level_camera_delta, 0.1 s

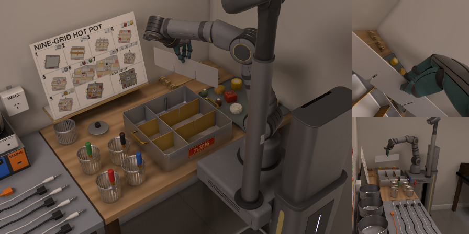R 3 818 1363, 13 99 2, 69 -11 71, 0, tips 14 33 104, 21 42 105, 6 43 105. Base. Camera 1109, -2 62 78, 100 3 0

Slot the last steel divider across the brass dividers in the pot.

R501501464497516499500t502513495i497493497m499494497
